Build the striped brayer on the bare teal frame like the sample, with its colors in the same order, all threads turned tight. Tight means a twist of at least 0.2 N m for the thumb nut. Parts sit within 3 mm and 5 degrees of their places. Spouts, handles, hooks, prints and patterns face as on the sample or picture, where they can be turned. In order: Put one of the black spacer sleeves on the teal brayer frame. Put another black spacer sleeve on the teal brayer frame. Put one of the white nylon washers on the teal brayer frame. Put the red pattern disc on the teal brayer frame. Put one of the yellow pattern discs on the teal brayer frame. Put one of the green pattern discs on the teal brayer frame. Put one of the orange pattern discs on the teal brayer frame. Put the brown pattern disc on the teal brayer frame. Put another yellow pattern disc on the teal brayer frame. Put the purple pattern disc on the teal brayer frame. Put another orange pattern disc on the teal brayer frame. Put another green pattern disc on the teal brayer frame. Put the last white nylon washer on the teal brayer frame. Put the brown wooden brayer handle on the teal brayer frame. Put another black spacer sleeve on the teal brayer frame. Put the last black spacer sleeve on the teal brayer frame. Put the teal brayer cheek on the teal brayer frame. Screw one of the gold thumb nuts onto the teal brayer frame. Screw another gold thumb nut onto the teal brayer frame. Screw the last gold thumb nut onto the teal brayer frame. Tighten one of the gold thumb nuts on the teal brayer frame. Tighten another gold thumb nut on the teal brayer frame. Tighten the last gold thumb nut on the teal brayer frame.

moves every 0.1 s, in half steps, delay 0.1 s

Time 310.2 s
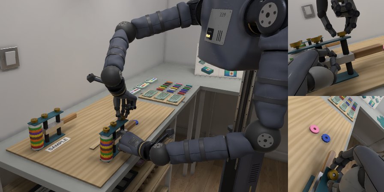C521 R482614476500600500542500591022t515528624i524565625m507565625r490540566l478539560e481535522 L489639460476573565577554467000t533422594i529390621m506460564r490463559l478462554e589591402

R497502499500518500500t500502501i499496500m500501500e499496503
R496502499500536500500t500499500i499500500m500499500
R496502499500568500500t501505499i499498499m500495499r500500499l501500499 Li493528505
R498502501499596498500t501510497i499495498m500493498r500500497l501500497
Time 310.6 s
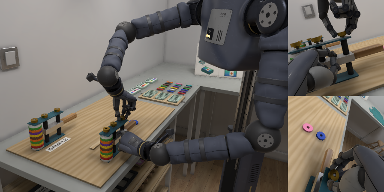C521 R482614476500600500559500580021t515528624i524564625m506565626r490540566l478539560e481535523 L489639460476573565577554467000t533422594i529390622m506460564r490463559l478462554e589591402

R497500499497610499500t501512497i499494498m500492497e507516561
R497500499498614501500t500507498i499495499m500493498r500500497l501500497
R497500499500614500500r500500497
R497500499500612500500l501500498e521508590
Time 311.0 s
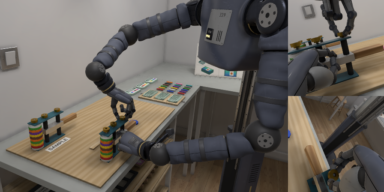C521 R483614476499600500599500513018t515530624i524563625m507564626r490540563l479539556e483539535 L489639460476573565577555467000t533422594i529390622m506460564r490463559l478462554e589591402

R497500499498612501500t500508498r500500497l500500498
R495502498498612501500
R495500498497612499500r500501497l500500498e535494594
R495500498498612501500l500501498
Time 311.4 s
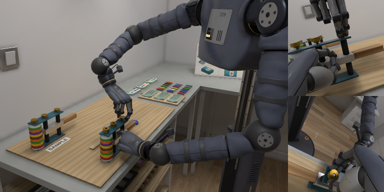C521 R483614476500600501577501436018t516530624i524562625m507564626r490540559l479539554e489541554 L489639460476573565577554467000t533422594i529390622m506460564r490463559l478462554e589591402

R496502499500600500500t500510497i499495498r500501498
R496502499500586500500t500512497i499494498m499493497r500501498l500501499 Li494527505
R495502498500578500500t500510497i499495498l500501499e527500539
R497500497498578501500t500511497i499494499r500501499e540528537
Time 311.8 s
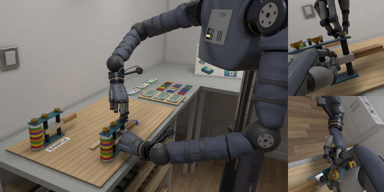C521 R483614476500600501518501402018t516530624i524562625m506564626r490541557l478541552e496538569 L489639460476573565577554467000t533422594i529390622m506460564r490463559l478462554e589591402

R497500497497578499500t500508498i499496499m500495498r500502499l500501499e556558531
R495500498498580501500t500509498e566578519
R496500499500588500500t501511497m500495498e566584502 Li493527504
R496500499500598500500t501513497i500496499m500494498
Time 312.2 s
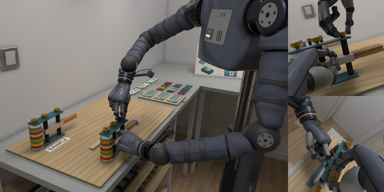C521 R483614476500600500469500405018t515529624i523561625m506563625r490543556l478542551e506549575 L489639460476573565577554467000t533422594i529390622m506460564r490463559l478462554e589591402

R493500498501606502500t501513496i499495498m500493497
R493500498501612502500
R493500498501614502500e538586415
R496500499502612499500 Li494527505
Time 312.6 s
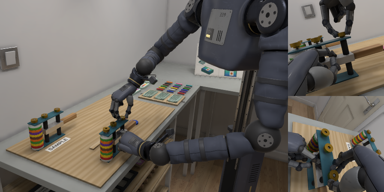C521 R483614476500600499408500461018t515530624i523562625m507563625r490543556l478542551e518567568 L489639460476573565577554467000t533422594i528390621m506460564r490463559l478462554e589591402

R496500499502594499500
R496500499503570501500
R497498499503540501500
hold
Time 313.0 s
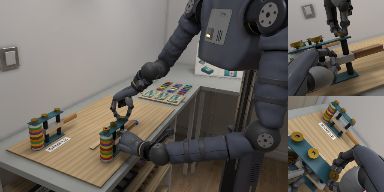C521 R483614476500600499402500522018t515529624i523561625m507563625r490543556l478542551e524580550 L489639460476573565577554467000t533422594i529390621m506460564r490463559l478462554e588590402

Rt501511497i500497499m499494498
Rt501509498i500498500m499496499
Rt501508498m500496499
Rt500503499i500499499m500498499
R496500499500494500500t500499500i500500499m501500500 Li493527506
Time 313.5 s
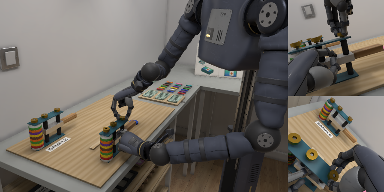C521 R483614476499600500403500524019t515529624i524562625m506563626r490543556l478542551e525581548 L489639460476573565577554467000t533422594i529390621m506460564r490463559l478462554e589590402

R496498499500482500500t500498500i500502500m500502500e486486522
R498494501501466497500t500498500i500504501m500504500
R498496501501436497500t500498500
R498502501500408500500i500502500
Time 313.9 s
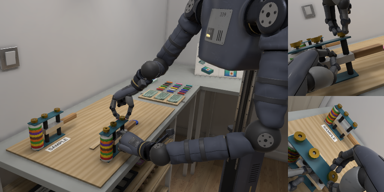C521 R482613476500600500400500506024t515526624i524564625m506566626r490543556l478542551e523578552 L489639460476573565577554467000t533422594i529390621m506460564r490463559l478462554e589590402

R499504503500394500500i500502500m500502500r500498502l500499502
R499502503499390498500e460412584
R497500499499392498500i500502500r500497503l501498503 Li494527505
R497502499499396498500i500502500r500499505l501498503
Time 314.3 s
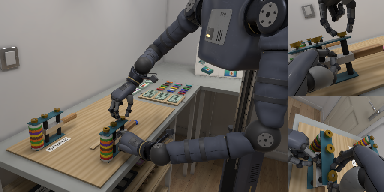C521 R483613476500600501424500435028t514525624i524567625m506568626r490541558l478541552e516564570 L489639460476573565577554467000t533422594i528390621m506460564r490463559l478462554e589590402

R497502499499402498500l501499505
R496500501497410499500r500499503e437416503
R496500501497416499500r500500502l500500503e430412487 Li493527505
R492502503499422498500r500500502
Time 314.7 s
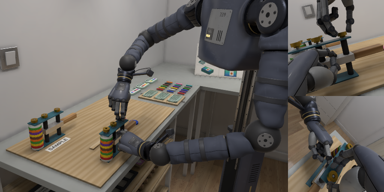C521 R483613476499600501483500401029t514525624i524568625m506569626r490539563l479539557e505548575 L489639460476573565577554467000t533422594i529390622m506460564r490463559l478462554e589591402

R494502500501424497500l500500502
R497502499499420498500r500500502
R499500498499410498500
R497500499499400498500e462506429
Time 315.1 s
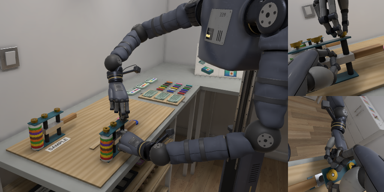C521 R482613476499600501532501405029t514525624i524568625m506569626r490540565l478539559e496540568 L489639460476573565577555467000t533422594i529390622m506460564r490463559l478462554e589591402

R497500497500394500500r500501501
R497502497500392500500 Li494527504
R497502499502390499500e466498404
R498502501502390499500
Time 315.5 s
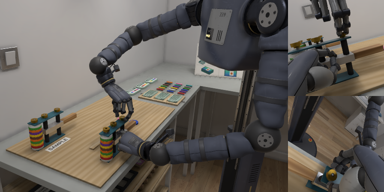C521 R483613476500600499593500462029t514525624i524568625m506569626r491540566l478539560e489542553 L489639460476573565577555467000t533422594i529390621m506460564r490463559l478462554e589591402

R496502499503390501500e474482407
R497502499503390501500
R496500499503390501500e484476423 Li493527505
R496502501503390501500
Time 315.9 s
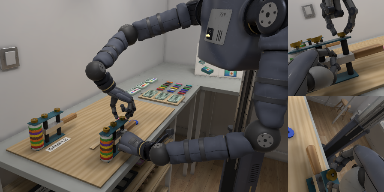C521 R483613476500600499592500540029t514525624i524568625m506569626r491540566l478539560e483539534 L489639460476573565577554467000t533422594i529390621m506460564r490463559l478462554e589590402

R496502501501392502500
R498502501500406500500e495480461
R497502499502444499500
hold
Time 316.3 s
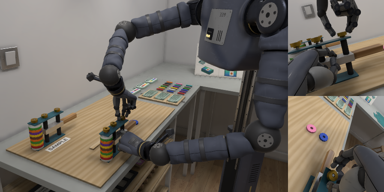C521 R482613476500600500543500590029t514525624i524568625m506569626r491540566l478539560e481535523 L489639460476573565577554467000t533422594i529390621m506460564r490463559l478462554e589591402

hold
R496504501t501501500i500499500m500497499
R496508501t501504500i500496500m500494499 Li493527506
R498508501500502500500m500495500
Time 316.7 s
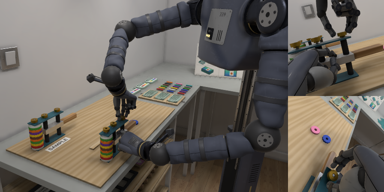C521 R482613476500600500540500592027t515525624i524568625m506567625r491540566l478539560e481534521 L489639460476573565577554467000t533422594i529390621m506460564r490463559l478462554e588590402

R497504499500506500500t500504500i500496500m500499500
R497502499500518500500t500504500i500496500m500501500
R496502499500534500500i500495500
R496502499498564501500i499499499m500497499
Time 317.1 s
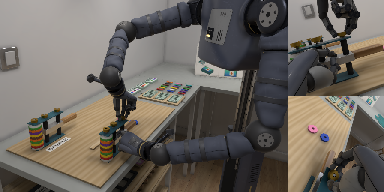C521 R482614476500600500548500588021t515529624i524564626m506566625r491540566l478539560e481535522 L489639460476573565577554467000t533422594i529390621m506460564r490463559l478462554e589590402

R498502501498590501500t501507498i499497499m500494499r500500497l501500498
R498502501499602498500t502509497i499496498m500494498e505514551
R497502499499602498500t502509497i499495498m500494498r500500497l501500497
R497500499500602500500i499495499r499500497 Li494527505
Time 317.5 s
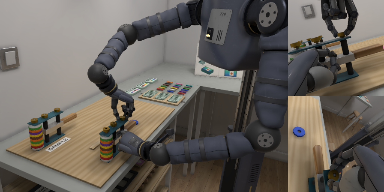C521 R482614476500600500591500541018t515530624i524563625m507564625r491540564l479539558e482538530 L489639460476573565577555467000t533422594i529390621m506460564r490463559l478462554e589590402

R497500499498604501500l500500497
R497500499498604501500r500500497e520506588
R496500499498604501500
R496500499500604500500t500509498r500501497l500501498
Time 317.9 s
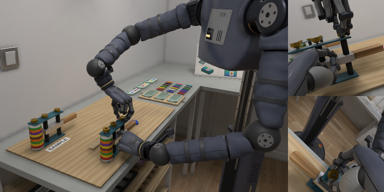C521 R482614476499600500594501466018t516530624i524563625m507564625r490540560l479539555e486541546 L489639460476573565577555467000t533422594i529390622m506460564r490463559l478462554e589591402

R496500499499602498500e532490584
R495500498498600501500t500511497i499494498m499493498r500501497l500501498
R495502498498600501500t501513496i499493498m499492497l500501498
R496502499498592501500r500501498 Li494527504
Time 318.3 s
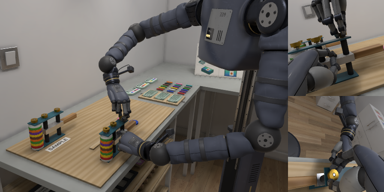C521 R483614476500600501546501411018t516530624i524563625m506564625r490541557l478541552e493539563 L489639460476573565577554467000t533422594i529390622m506460564r490463559l478462554e589590402

R496500499500582500500l500501499e530502543
R497500497500578500500r499502499e542534534
R497500497498580501500t500510497i499495498m500494498e561566527
R495500498498582501500t500510498i499496499m500496499e570584518 Li493527505
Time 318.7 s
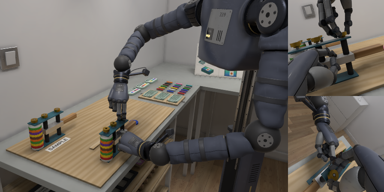C521 R483614476500600501488501401018t516530624i524562625m506563625r490543556l478542551e500541573 L489639460476573565577554467000t533422594i529390621m506460564r490463559l478462554e589591402

R496500499500590500500t500512497m500495498
R493500498500600500500t501510497m500495498
R493500498501604502500
R493500498501606502500t501511497
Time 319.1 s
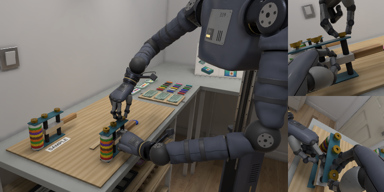C521 R483614476501600500435501424018t515530624i524562625m506564625r490543556l478542551e513558574 L489639460476573565577554467000t533422594i529390621m506460564r490463559l478462554e589591402

R493500498501606502500t501513497m499494498
R494500500503604501500t501514496i499495498
R496500499502590499500t501515496
R496500499502572499500e515538423
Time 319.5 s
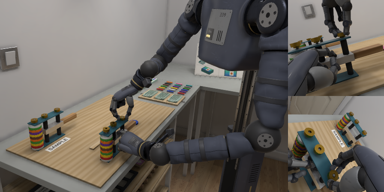C521 R483614476500600499400500498018t515529624i524562625m506563625r490543556l478542551e522575559 L489639460476573564577554467000t533422594i529390621m506460564r490463559l478462554e589591402

R496500499503544501500t501513497i499496499m500495498
R496500499503518501500t501514496i499495499m500494498 Li494528506
Rt501515496
Li494528506
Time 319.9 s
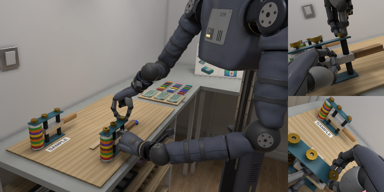C521 R483614476500600500403500526018t515529624i523562625m506563625r490543556l478542551e524581548 L489639460476573565577554467000t533422594i529390621m506460564r490463559l478462554e588590402

Rt501513496i499496498
R496500499500496500500t501506498i500498499m500498499
R496500499500494500500t500499500i500501500m500501500 L506528498
R496498501499484498500t500499500i500502500m500502500 Li493528505
R496494499501468497500t500498500i500503500m500503500
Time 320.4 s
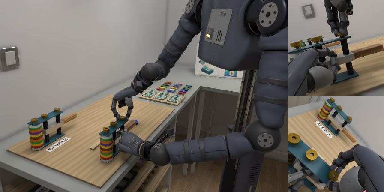C521 R482614476499600500403499523021t515527625i524562625m506564626r490543556l478542551e524581548 L489639460476573565577555467000t533422594i529390621m506460564r490463559l478462554e589590402

R496496499502440499500t500497500i500504500m500504500
R497500499500410500500t500497500i500504501m500504500e470442591
R498502501499392498500
R499502503499386498500t500499500i500502500r500499501l500499501
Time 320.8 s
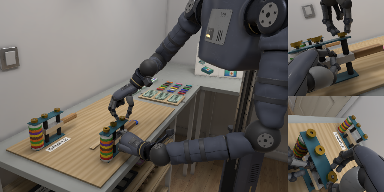C521 R482613476500600501403500474028t515524625i524567625m506568626r490543556l478542551e521574559 L489639460476572565577555467000t533422594i529390621m506460564r490463559l478462554e589591402

R500502500499390498500t500501500r500499502l500500503
R500502500499396498500i500501500r500498506l501498505
R497502499497402499500r500499504l501499503
R496502499497410499500r500499507l501498505e446426508
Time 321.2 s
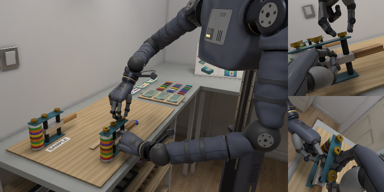C521 R483613476500600502450501413029t515524625i524568625m506569626r490541560l478540555e512557574 L489639460476572565577555467000t533422594i529390621m506460564r490463559l478462554e589591402

R496500499499418498500r500499505
R496500499499420498500r500499503
R497502499499418498500r500500502l500500501
R497502499499414498500r500500501
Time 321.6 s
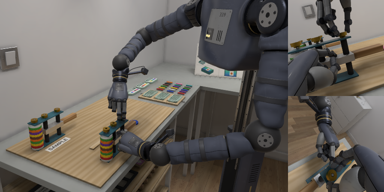C521 R482613476499600501508501400029t515525625i524568626m506569626r490540565l478539559e502545573 L489639460476572565577555467000t533422594i529390621m506460564r490463559l478462554e589591402

R497500499499404498500 Li493528504
R497500499499394498500
R497500499499388498500
R497502499500386500500
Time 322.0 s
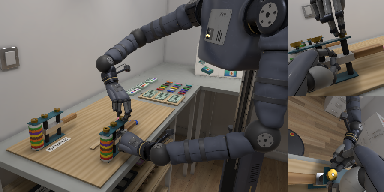C521 R482613476500600500572500430029t515525625i524568626m506569626r490540566l478539559e495545562 L489639460476573565577555467000t533422594i529390621m506460564r490463559l478462554e589591402

R497502499500386500500e461492401 Li492529505
R497502499502388499500e464480403
R497500499503388501500
R497502499503386501500e479478416 Li493529505
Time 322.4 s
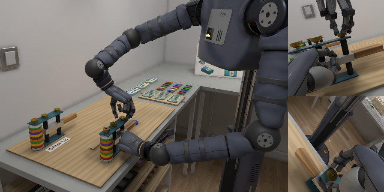C521 R482613476500600499600500505029t515525625i524568626m506569626r490540566l478539559e487544542 L489639460476573565577555467000t533422594i528390621m506460564r490463559l478462554e589591402

R497502499503386501500
R496502499503386501500e486470435
R497502499501388502500e485460444
R496500499500392500500e483444451
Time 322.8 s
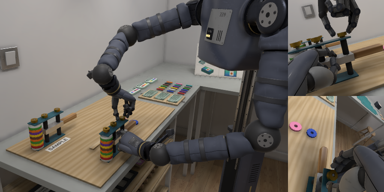C521 R482613476500600500563500578029t515525625i524568626m506569626r490540566l478539559e483539527 L489639460476572565577555467000t533422594i528390621m506460564r490463559l478462554e589591402

R498502501502428499500e488456466 Li493530506
hold
Li493529506
hold
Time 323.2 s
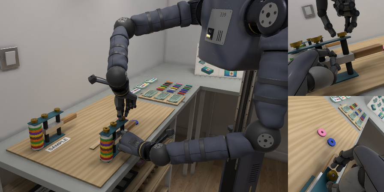C521 R483613476500600500526500597029t515525625i524568626m506569626r490540566l478539559e480531520 L489639460476572565577555467000t533422594i529390621m506460564r490463559l478462554e589591402

Rt500504500i500496500m500496500
R496504499t500506500i500494500m500495500
R496508499i500494500m500495500
Rt500505500i500494500m500494500
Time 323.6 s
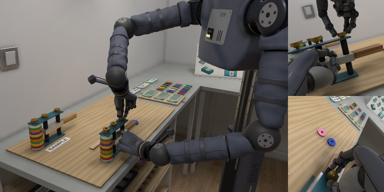C521 R482613476500600500526500596021t515529625i524564626m506565626r490540566l478539559e480531520 L489639460476572565577555467000t533422594i529390621m506460564r490463559l478462554e589591402

R497504499500504500500t500500499i500494500m500499500
R497502499500518500500t500506498i500497499m500497498
R497502499500534500500t501511497i499496498m500495497r500500497l501501498
R497502499498564501500t501514496i499495497m500493497 Li494530505
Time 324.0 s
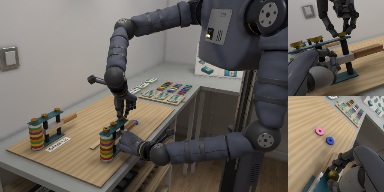C521 R482614476500600500535500594018t515529624i524561626m506564626r490540566l478539559e480532520 L489639460476573565577555467000t533422594i529390621m506460564r490463559l478462554e589591402

R497502499498592501500t501511497i499496498m500495498r500500497l501501497e504516535
R498502501499608498500t501509498m500494498r500500497
R497502499499610498500l500500498 Li493530505
R497502499497610499500r500500497l500500498e509514573
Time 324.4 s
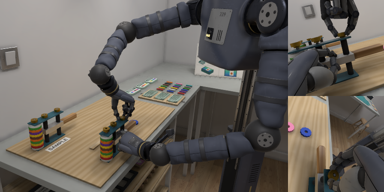C521 R482614476500600500586500552018t515531624i524562625m507565625r490540562l479540556e481536527 L489639460476572565577555467000t533422594i529390621m506460564r490463559l478462554e589590402

R497502499498610501500
R497500499500610500500i499494499r500501497l500501498
R497502497500612500500t500510497m499493497l500501498e524504593
R495502498498612501500t500511497r500501498l500501498
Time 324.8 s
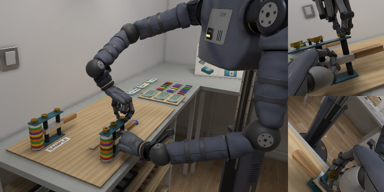C521 R483614476500600501596500473018t516531624i524562625m507564625r490541559l478541553e485538544 L489639460476572565577555467000t533422594i529390621m506460564r490463559l478462554e589590402

R495502498498610501500t500512497i498494498r500501498l500501498e533492592
R495502498498604501500t500513496i498493497m500492497
R495502498500598500500r500501499
R493502498500588500500r500501499
